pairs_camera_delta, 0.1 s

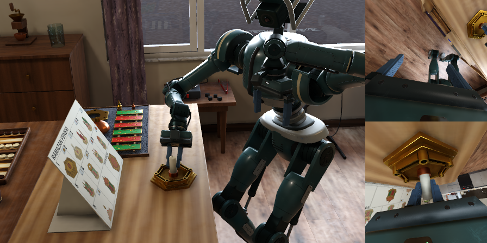R -33 151 1623, -11 91 -41, 99 4 -17, 24. L 264 -20 1363, 3 91 42, -55 -34 76, 110. Base. Camera 880, -3 -91 -42

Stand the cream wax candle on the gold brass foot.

R: position x=+1 y=+4 z=+2 grip=-24 | base forward=+0 left=+0 turn_left=+0.0
